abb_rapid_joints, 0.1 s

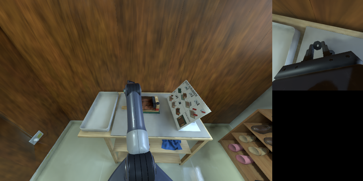R joints 41 73 39 19 40 145, 657 -454 875, 50 -16 -85, -30 -95 0, 29. Torso joints 527. Base. Camera 1 89 1566, 54 -58 -61, -73 -68 0
MoveAbsJ [40.9,72.7,39.1,19.3,40.0,144.9], vmax, fine, tool0;
g_MoveTo 28.6;
Set_torso [526.7];
Set_base [0.0,0.0,0.0];

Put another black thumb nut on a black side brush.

MoveAbsJ [44.4,67.2,45.4,21.2,40.2,141.2], vmax, fine, tool0;
g_MoveTo 0.1;
Set_base [0.2,0.2,0.0];
